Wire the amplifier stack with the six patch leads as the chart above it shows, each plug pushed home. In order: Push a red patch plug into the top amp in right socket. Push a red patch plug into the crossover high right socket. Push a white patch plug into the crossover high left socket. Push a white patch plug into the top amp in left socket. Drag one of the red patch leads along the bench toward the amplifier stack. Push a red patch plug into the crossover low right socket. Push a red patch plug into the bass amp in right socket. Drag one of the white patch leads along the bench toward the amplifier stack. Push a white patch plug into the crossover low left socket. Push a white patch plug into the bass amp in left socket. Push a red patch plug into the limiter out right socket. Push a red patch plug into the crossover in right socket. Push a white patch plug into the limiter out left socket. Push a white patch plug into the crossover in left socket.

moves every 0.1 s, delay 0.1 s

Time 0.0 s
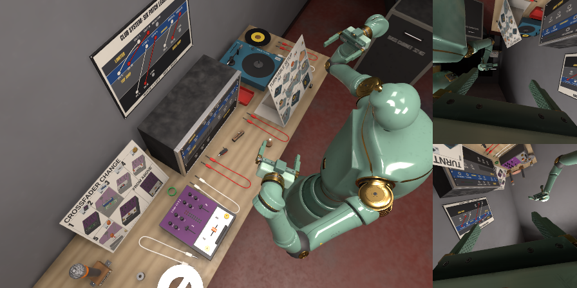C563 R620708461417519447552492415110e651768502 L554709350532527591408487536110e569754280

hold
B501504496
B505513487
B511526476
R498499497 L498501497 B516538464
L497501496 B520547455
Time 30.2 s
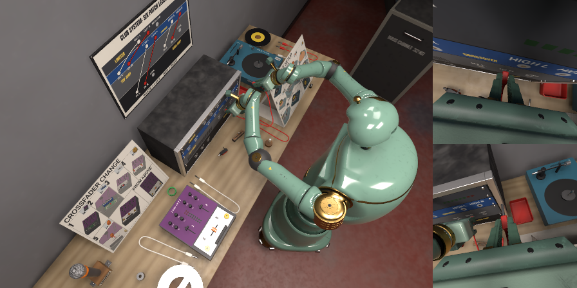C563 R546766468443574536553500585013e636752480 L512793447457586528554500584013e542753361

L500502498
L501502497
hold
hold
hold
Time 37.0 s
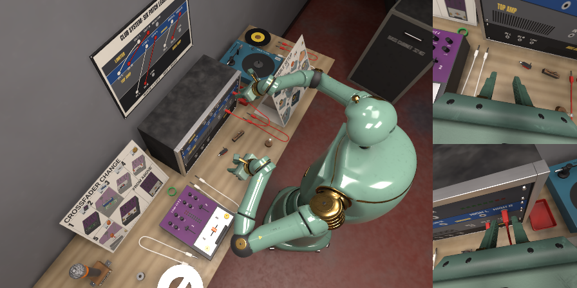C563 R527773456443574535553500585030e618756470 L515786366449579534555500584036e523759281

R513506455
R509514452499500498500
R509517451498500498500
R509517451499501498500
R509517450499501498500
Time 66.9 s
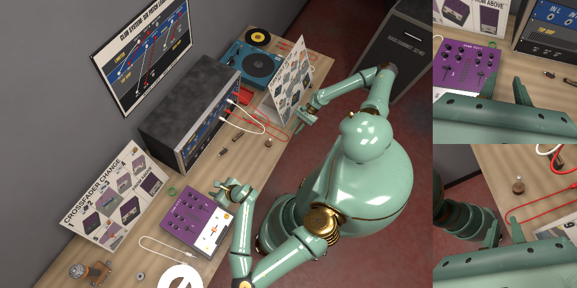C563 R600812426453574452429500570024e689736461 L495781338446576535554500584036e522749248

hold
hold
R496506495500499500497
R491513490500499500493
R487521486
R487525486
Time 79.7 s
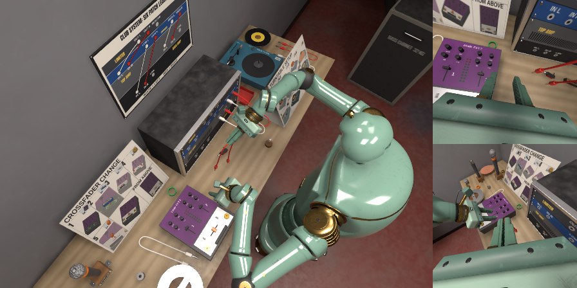C563 R510740371438562452439500579002e593729446 L495781338446576535554500584036e522748248

hold
hold
hold
hold
hold
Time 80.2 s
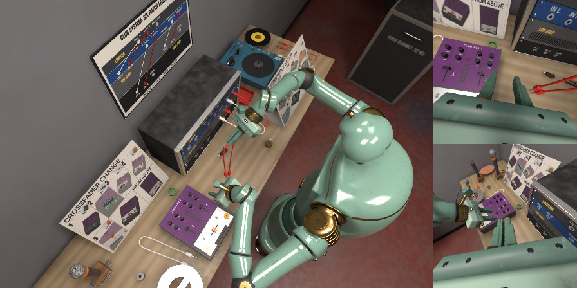C563 R511740371438562452439500579002e593729446 L495781338446576535554500584036e522748248

hold
hold
hold
hold
hold
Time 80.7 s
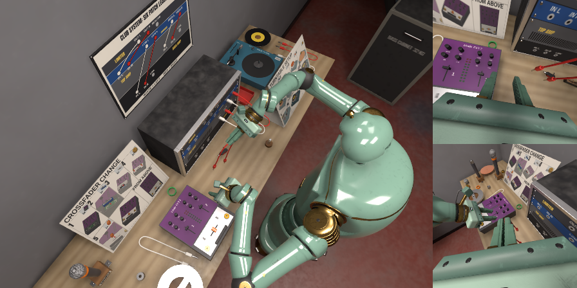C563 R510740371438562452439500579002e593729446 L495781338446576535554500584036e522748248

hold
hold
hold
hold
hold
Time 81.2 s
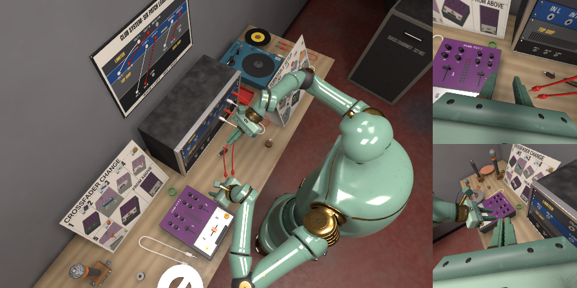C563 R511740371438562452439500579002e593729446 L495781338446576535554500584036e522748248

hold
hold
hold
hold
hold
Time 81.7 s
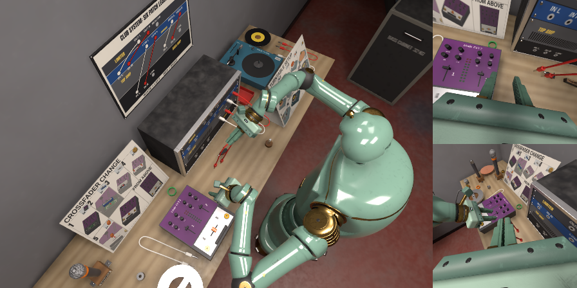C563 R510740371438562452439500579002e593729446 L495781338446576535554500584036e522748248

hold
hold
hold
hold
hold
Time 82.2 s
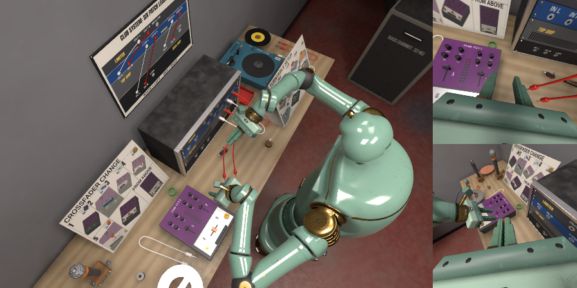C563 R511740371438562452439500579002e593729446 L495781338446576535554500584036e522748248

hold
hold
hold
hold
hold
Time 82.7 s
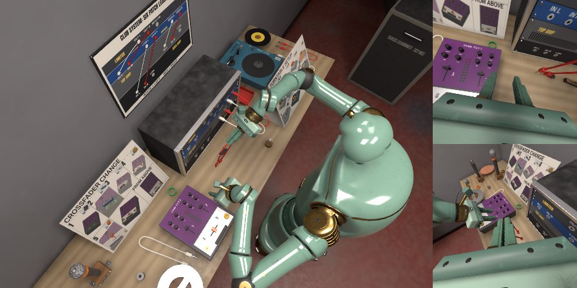C563 R510740371438562452439500579002e593729446 L495781338446576535554500584036e522748248

hold
hold
hold
hold
hold
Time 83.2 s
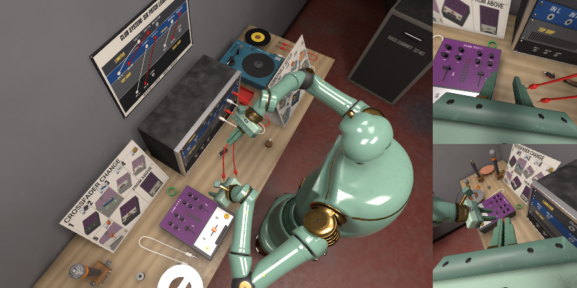C563 R511740371438562452439500579002e593729446 L495781338446576535554500584036e522748248

hold
hold
hold
hold
hold
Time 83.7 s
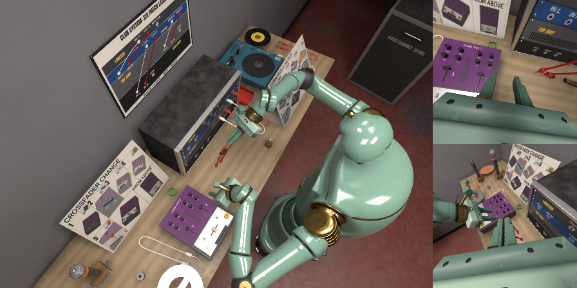C563 R510740371438562452439500579002e593729446 L495781338446576535554500584036e522748248

hold
hold
hold
hold
hold
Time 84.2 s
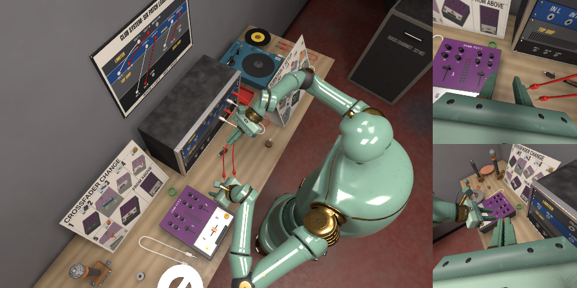C563 R510740371438562452439500579002e593729446 L495781338446576535554500584036e522748248

hold
hold
hold
hold
hold
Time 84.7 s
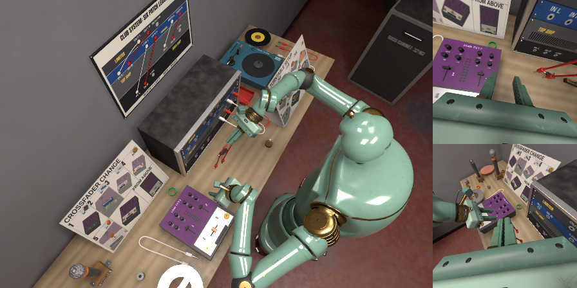C563 R510740371438562452439500579002e593729446 L495781338446576535554500584036e522748248

hold
hold
hold
hold
hold
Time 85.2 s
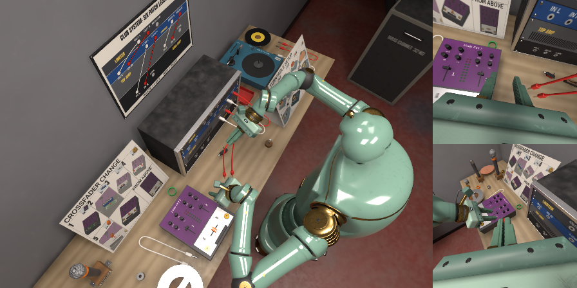C563 R510740371438562452439500579002e593729446 L495781338446576535554500584036e522748248

R491504507500502500500
R482508514500504500500
R476512517500505500500
R474513518500505500500
R475514518500505500500
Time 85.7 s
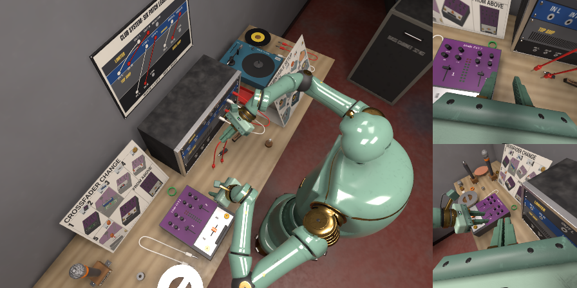C563 R501744378435562456444500583002e591732444 L495781338446576535554500584036e522748248

R478516517500505500500
R487521511
R496525503501501499500
R505527497502499499500
R513527491502497498500
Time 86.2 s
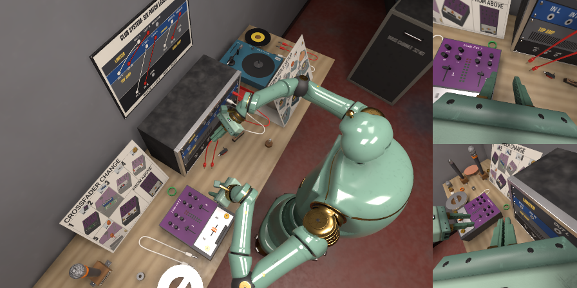C563 R495756382434563459447500585002e590739443 L495781338446576535554500584036e522748248

R521527486501496498500
R526526482501496498500
R529525480502495497500
R529524479502495497500
R529525479502495498500
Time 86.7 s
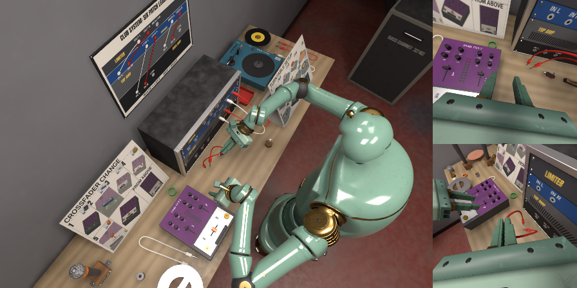C563 R510771371441567456440499580003e594746446 L495781338446576535554500584036e522748248

R529526479501495498500
R529528479501495497500
R528529480502496497500
R526530482502496498500
R525531483501496499500
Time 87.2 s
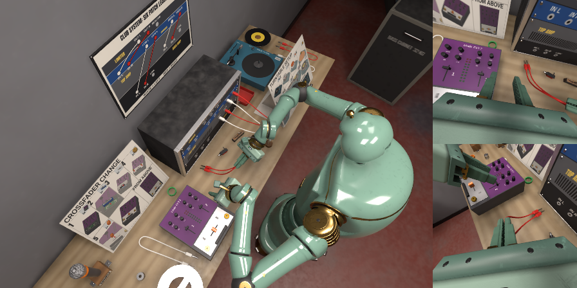C563 R524785362447571453434500575003e596754446 L495781338446576535554500584036e522748248

R524534484501496498500
R522535484501496498500
R520535485501496499500
R520537486501497499500
R520537487502497499500
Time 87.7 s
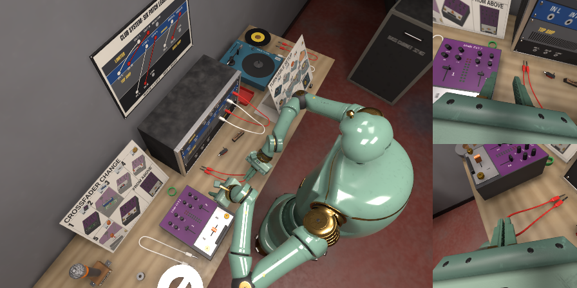C563 R535804354451573451429500571003e599767443 L495781338446576535554500584036e522748248

R519537487502497499500
R517535488501497499500
R516533489501498499500e508518493
R513528492
R509522495
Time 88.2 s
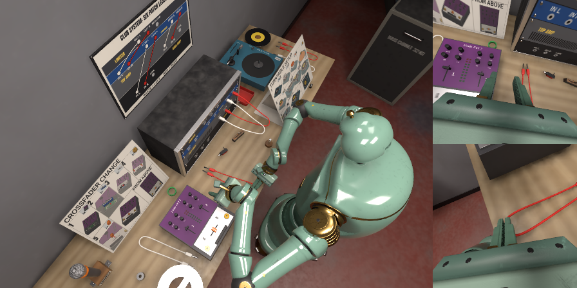C563 R544822348454574451426500568003e604777439 L495781338446576535554500584036e522748248

R505513498
R502504500500499500500
R500500500
hold
R500499500500500500519
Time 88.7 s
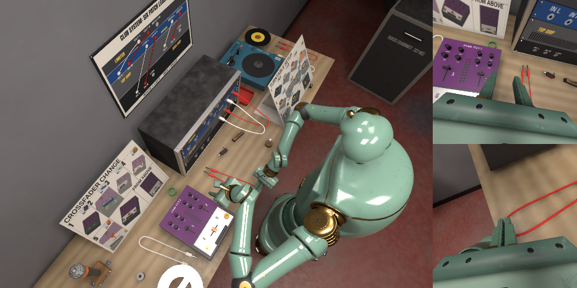C563 R545825347455574450426500567003e605779438 L495781338446576535554500584036e522748248

hold
R500498500
hold
hold
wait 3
R501487500 L508510503501499501500
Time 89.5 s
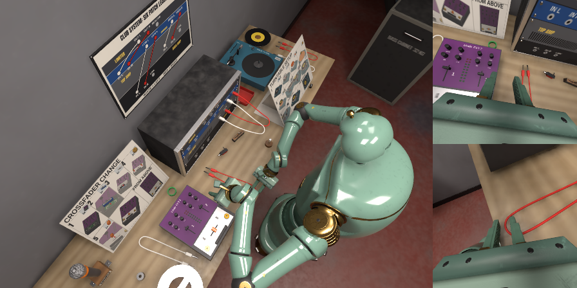C563 R545825347455574450426500567022e605779438 L495781338446576535554500584036e522748248

R500473501500502499503 L516520506501498502500
R495463505500506499500 L519522507501498502500
R491460508501511498503 L517520506501498502500
R488464512501514498500 L510513503
R486470514501517497503
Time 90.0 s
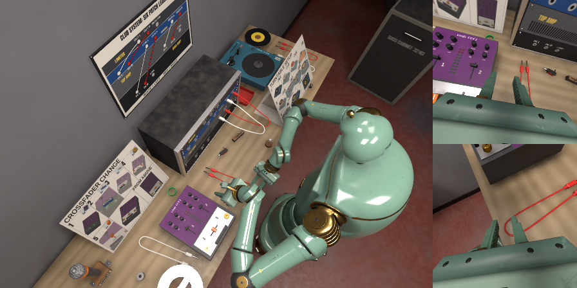C563 R542808351450576458436501577028e599771440 L502791341442574534551500586036e522756251

R485474514502518497500 L501500500
R486476514502518497503
R485479515501518498500
R484484515501518499500
R484490513501518499500e487486492
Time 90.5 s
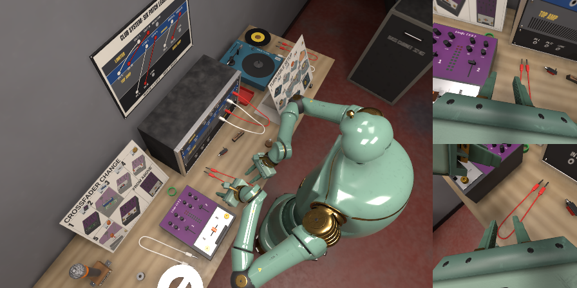C563 R534797358444579476462501592034e593763437 L502791341442574534551500586036e522756251

R483496512501518500500
R482502512501518501500
R482508512501518501503
R482513511500518502500
R481516510500518503500
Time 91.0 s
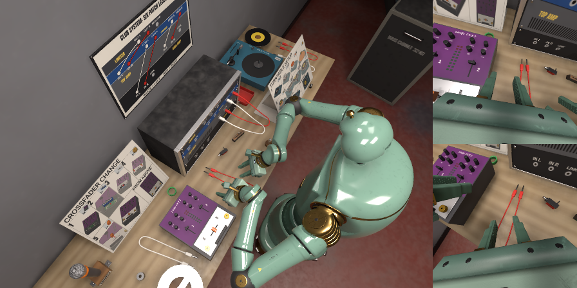C563 R525797365439579497494499600037e588762431 L502791341442574534551500586036e522756251

R481517510500518504500
R481518510501518504500
R479520511500517503500
R478522511500516503500
R480522510500512502500
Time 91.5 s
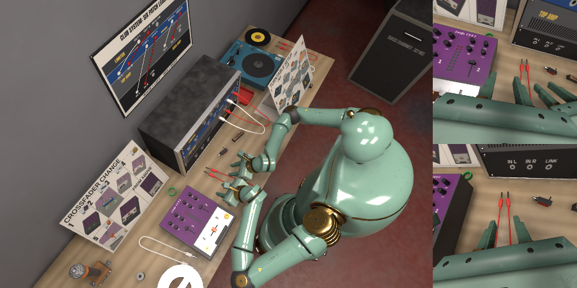C563 R513808370437576518527500596037e586768421 L502791340442574534551500586036e522756251

R484519507500506501500
R491511504500502501500
R497504502
R500500500
hold
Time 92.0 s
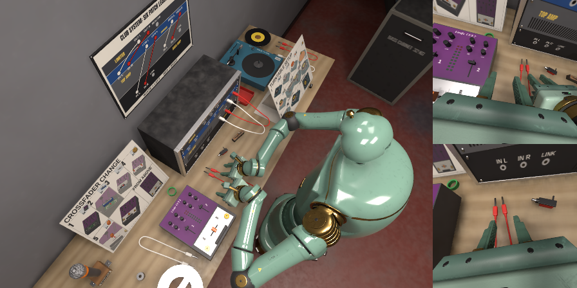C563 R507814373438574524536500593037e585770418 L502791341442574534551500586036e522756251

hold
hold
R495506503500500500495e498497500
R489512506500500500490
R484516509
R482518509
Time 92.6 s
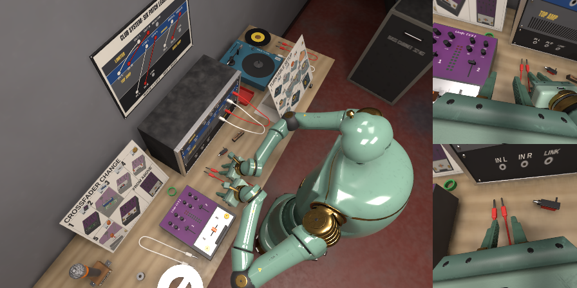C563 R503819375438575524536500593027e584769417 L502791341442574534551500586036e522756251

R484515508
R488511506
R492508504
R495506502
R497505501
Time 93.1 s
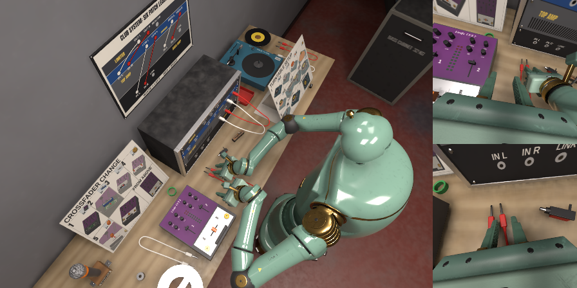C563 R497825378438575524536500593027e583770413 L502791341442574534551500586036e522756251

R498504501
R499504501
R499504500
hold
hold
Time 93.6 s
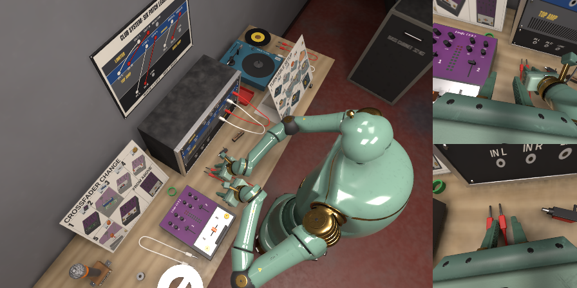C563 R496827378438574524536500593027e583770412 L502791341442574534551500586036e522756251

hold
R500501500500499500473
hold
hold
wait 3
R507491502
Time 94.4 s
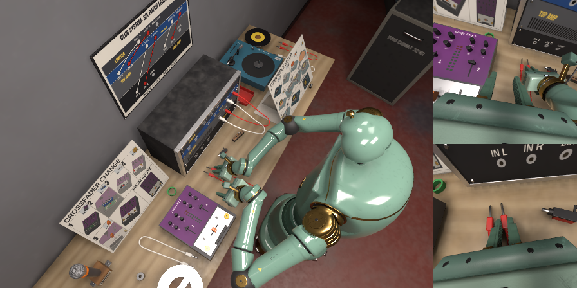C563 R496827378437574524535500594013e583770413 L502791341442574534551500586036e522756251

R516481505e504495520 L500501502500499500500
R527477513500501500500e510495532 L503507511500498500500
R535480520e517499538 L506516522500496500500
R540486527500502500500e523502541 L508524533500495500500
R542491530e526502539 L509528539500494500500
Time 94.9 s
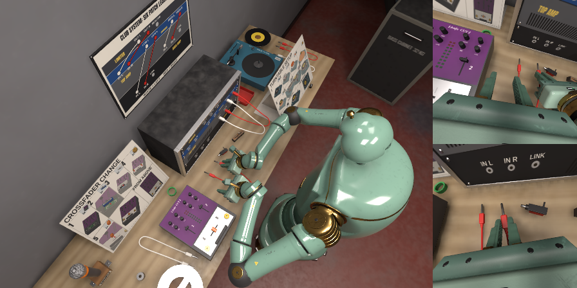C563 R511817386437574524536500593013e591770429 L504798349441575531547500588036e519764263

R542493530e529501538 L509530541501493501500
R541493529e530500535 L507530539501494501500
R535495524500502499500e525499527 L500528529500496500500
R526496518 L492523518
R514498510 L492513507
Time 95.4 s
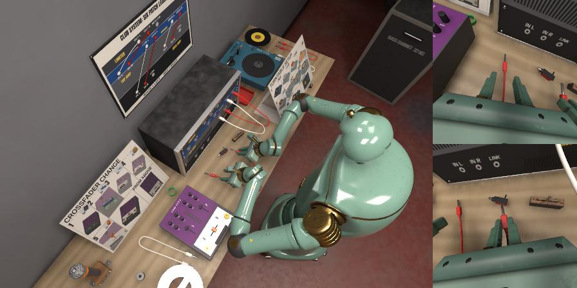C563 R530815399438575525538501593013e604770446 L505813366438574526538500592036e520777283

hold
hold
hold
L498505502500497500500
L494510504500493500500
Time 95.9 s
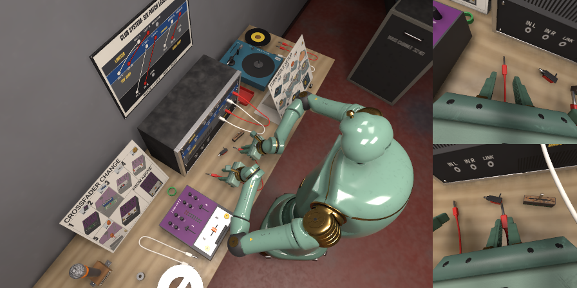C563 R531814400438575525538500593013e605770447 L503815367438574525537500593036e521777284

L490516506500489500500
L487520507500488500500
L486519506500491501500e503504514
L487514504501496501500
L490509503501499500500
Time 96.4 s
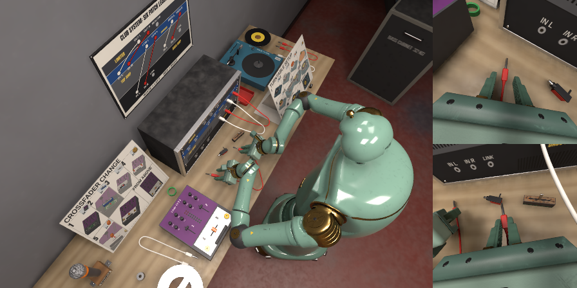C563 R531814400438575525538500593013e605769447 L497824370434574515522500598036e523780291

L495506502
L497504501500500500500
L498504500
L498504500
L499503500
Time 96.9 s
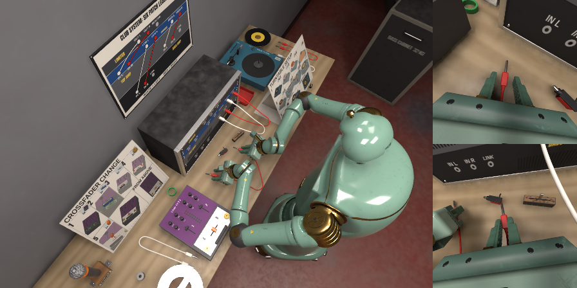C563 R531814400438575525538500593013e605769447 L495827370434574515521500598036e523780292

L499504500500500500464
hold
hold
hold
hold
hold
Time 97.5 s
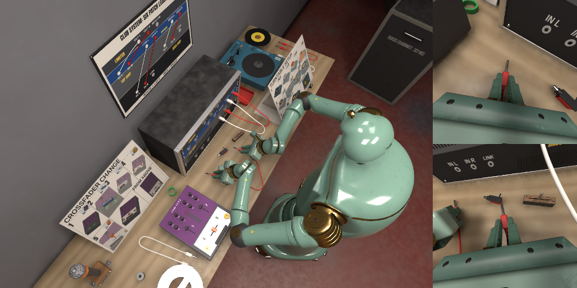C563 R531814400438575525538500593013e605769447 L495827370434574515521500598013e523781292

R498488502500502500500
R495476504500505500500 L498502500
R493465505500507500500 L500493501
R491457507501508500500e484480498 L502483503500502500500
R490454509501508500500e483475499 L505477514500507500500
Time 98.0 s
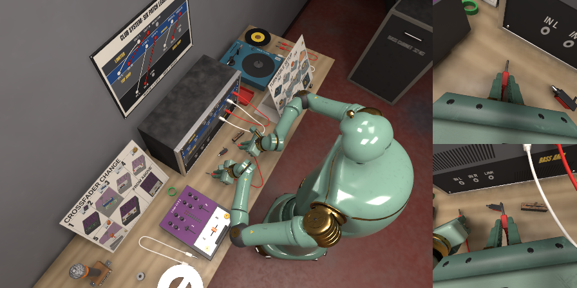C563 R528801403441574531546500589013e601764446 L495824371435574515522500597013e522780292

R487454512500508501500e486474500 L508477524500512501500
R482460518500506501500 L508483532500514501500
R478465523500503500500 L506490535500515501500
R474471525 L503493536500515500500
R473477525 L500494535500514500500e495488517
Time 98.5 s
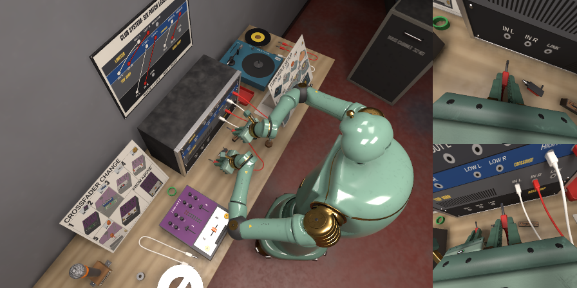C563 R518781413443574536553500585013e596752447 L498816388440574531545500589013e520776300

R476486521 L494496527500510500500e495488515
R481493516 L490497518501505500500
R490498508 L492498509501502500500
R497499501
hold
